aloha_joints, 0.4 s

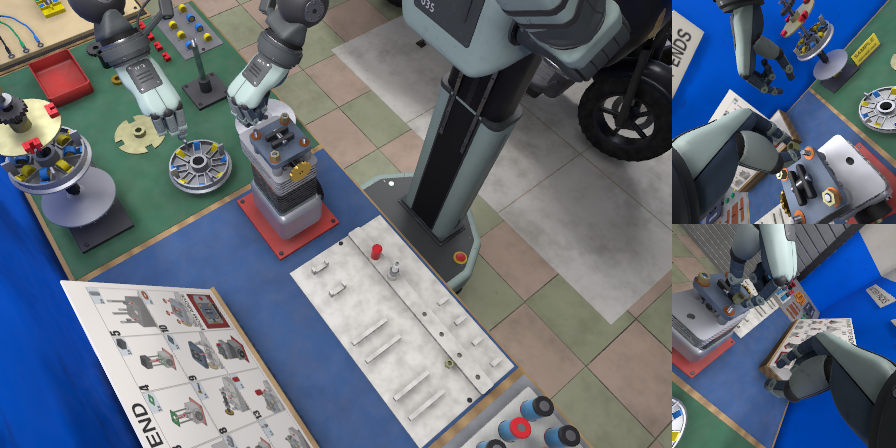R joints 117 11 34 50 -4 -68 -80, 615 -77 294, 0 0 -100, -1 100 0, 11, tips 13 23 104, 13 56 106, 5 37 63, -8 34 56. L joints 135 -3 61 98 63 -4 13, 505 -28 289, 0 1 -100, -100 -7 0, 2, tips 13 -30 104, 14 -50 106, 6 -38 53, -9 -36 47. Torso joints 824. Base. Camera 723 452 880, -31 -37 -88, -80 59 4
[2.352, -0.058, 1.066, 1.713, 1.093, -0.070, 0.233, 0.02, 0.013, -0.030, 0.104, 0.014, -0.050, 0.106, 0.006, -0.038, 0.053, -0.009, -0.036, 0.047, 2.033, 0.185, 0.599, 0.871, -0.070, -1.182, -1.395, 0.13, 0.013, 0.023, 0.104, 0.013, 0.056, 0.106, 0.005, 0.037, 0.063, -0.008, 0.034, 0.056, 0.824, 0.000, 0.000, 0.000]

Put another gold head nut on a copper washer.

[2.348, -0.065, 1.063, 1.704, 1.091, -0.068, 0.234, 0.00, 0.014, -0.039, 0.101, 0.015, -0.040, 0.101, 0.006, -0.038, 0.053, -0.009, -0.036, 0.047, 2.033, 0.186, 0.599, 0.871, -0.071, -1.182, -1.396, 0.13, 0.013, 0.023, 0.104, 0.013, 0.056, 0.106, 0.005, 0.037, 0.063, -0.008, 0.033, 0.055, 0.824, 0.000, 0.000, 0.000]
